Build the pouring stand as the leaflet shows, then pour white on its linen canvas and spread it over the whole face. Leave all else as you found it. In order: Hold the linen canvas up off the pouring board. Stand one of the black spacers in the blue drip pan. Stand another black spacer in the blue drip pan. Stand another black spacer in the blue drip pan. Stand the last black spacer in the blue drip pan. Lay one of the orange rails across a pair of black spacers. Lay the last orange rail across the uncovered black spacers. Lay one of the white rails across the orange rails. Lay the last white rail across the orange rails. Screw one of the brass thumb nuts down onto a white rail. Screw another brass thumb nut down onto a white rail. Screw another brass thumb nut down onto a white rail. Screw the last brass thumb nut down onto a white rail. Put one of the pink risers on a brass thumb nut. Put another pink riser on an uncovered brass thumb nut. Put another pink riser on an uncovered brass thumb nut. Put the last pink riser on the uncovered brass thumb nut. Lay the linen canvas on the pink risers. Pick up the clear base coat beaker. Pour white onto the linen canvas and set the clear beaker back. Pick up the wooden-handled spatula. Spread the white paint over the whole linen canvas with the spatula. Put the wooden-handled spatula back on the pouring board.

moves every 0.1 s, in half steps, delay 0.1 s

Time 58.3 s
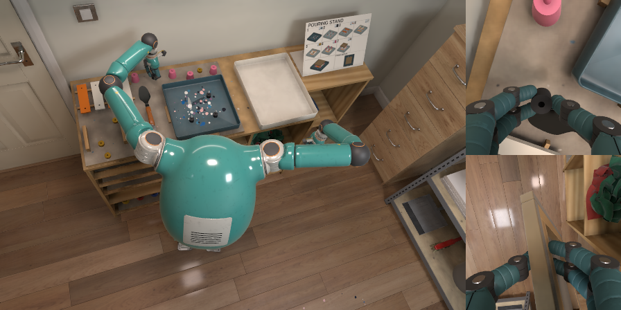C562 R649875454500600500475500597009t500487644i512513645m488512646e653770396 L443846534500600501569500427014t500516645i512484646m488486646e410788466

L607494462498410501500
L607498462500408500500
L612500458500408500500
L616500456500408500500
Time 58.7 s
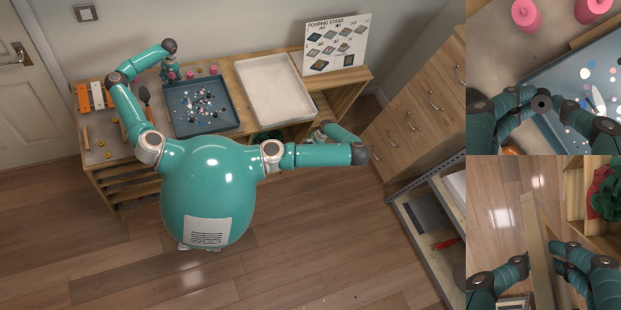C562 R649875454500600500475500597009t500487644i512513645m488512646e653770396 L466844526500600500599500484014t500516645i512484646m488486646e415786469

L619500457500410500500
L619500457500414500500
L613500459500418500500
L602500464499424498500
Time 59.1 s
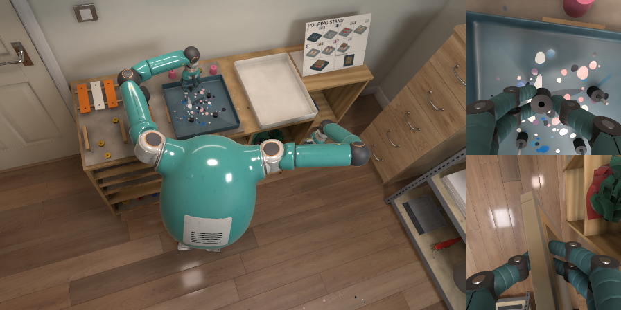C562 R649875454500600500475500597009t500487644i512513645m488512646e653770396 L491844516499600500589501546014t500516645i512484646m488486646e427787475

L577500473499442498500
L549500482500462500500
L522500492500482500500
hold
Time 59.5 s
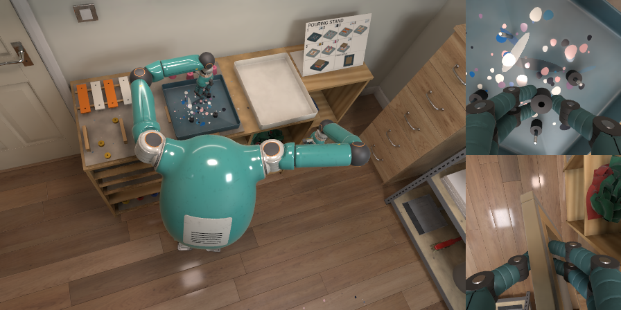C562 R649875454500600500475500597009t500487644i512513645m488512646e653770396 L506844511500600500566500575014t500516645i512484646m488486646e438788479

hold
hold
B500500507
B500500523
B500501539
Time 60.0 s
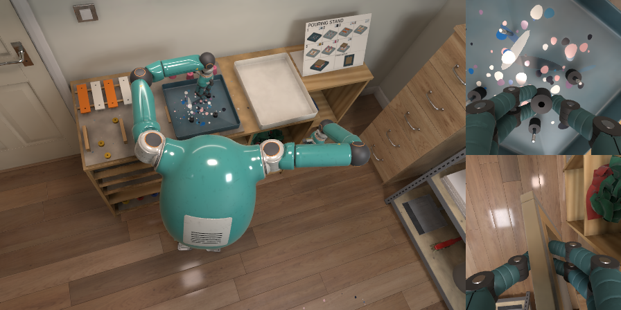C562 R648875455500600500475500597009t500487644i512513645m488512646e653770397 L505844511500600500565500576014t500516645i512484646m488486646e438788479

B500501545
B500501540
B500500524
hold
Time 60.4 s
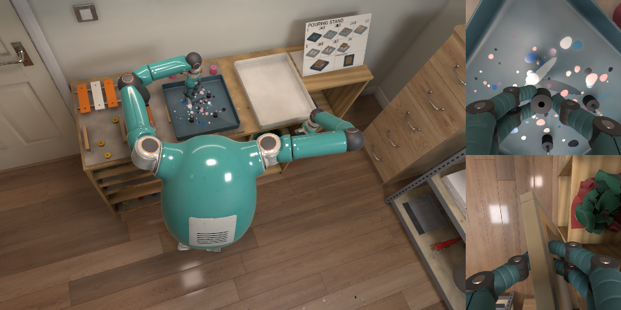C562 R638875470500600500463500593009t500487644i512513645m488512646e650770413 L490844509500600500556500583014t500516645i512484646m488486646e427788469

hold
hold
hold
hold
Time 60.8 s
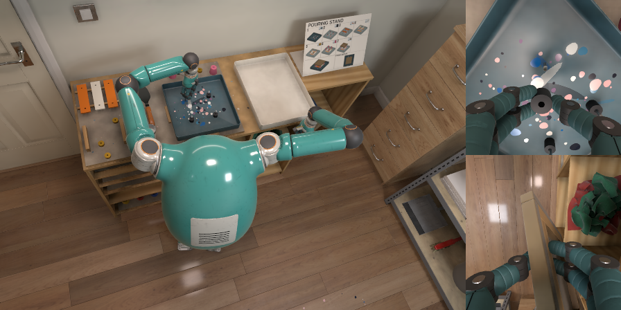C562 R637875472500600500462500593009t500487644i512513645m488512646e649770415 L488844508500600500555500584014t500516645i512484646m488486646e426788468

hold
L503510501
L503518501
L501516502
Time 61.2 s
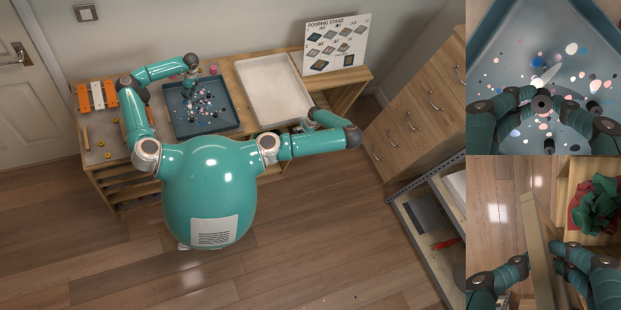C562 R637875472500600500462500593009t500487644i512513645m488512646e649770415 L488845508500600500555500584014t500516645i512484646m488486646e426788468

hold
hold
hold
L489502506
L478504515
